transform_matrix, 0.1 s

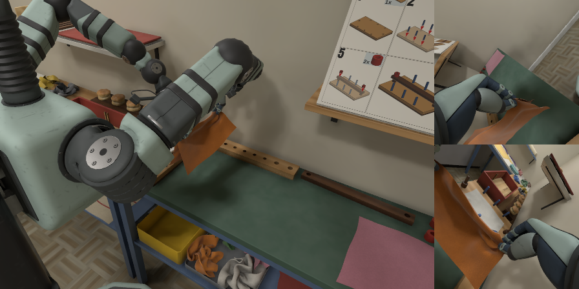R 589 -69 199, 1 0 -100, 0 100 0, 0, tips 13 37 102, 14 47 106, 4 45 104, -11 40 102. L 394 -69 203, -1 0 -100, 0 100 0, 0, tips 13 -33 105, 19 -41 105, 4 -40 106, -11 -39 102. Base. Camera -155 -554 694, 68 44 -58, 55 -83 2
right matrix: -1.000 -0.003 0.008 0.589 -0.003 1.000 0.004 -0.069 -0.008 0.004 -1.000 0.199; gripper: 0.000; thumb: 0.013 0.037 0.102; index: 0.014 0.047 0.106; middle: 0.004 0.045 0.104; ring: -0.011 0.040 0.102
left matrix: -1.000 0.000 -0.009 0.394 0.000 1.000 0.003 -0.069 0.009 0.003 -1.000 0.203; gripper: 0.000; thumb: 0.013 -0.033 0.105; index: 0.019 -0.041 0.105; middle: 0.004 -0.040 0.106; ring: -0.011 -0.039 0.102
base: 0.000 0.000 0.000

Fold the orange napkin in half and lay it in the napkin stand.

right matrix: -1.000 -0.002 0.009 0.586 -0.002 1.000 0.005 -0.073 -0.009 0.005 -1.000 0.176; thumb: 0.016 0.054 0.094; index: 0.017 0.030 0.098; middle: 0.004 0.039 0.101
left matrix: -1.000 0.000 -0.008 0.392 0.000 1.000 0.002 -0.074 0.008 0.002 -1.000 0.184; thumb: 0.016 -0.060 0.091; index: 0.016 -0.027 0.099; middle: 0.004 -0.031 0.101
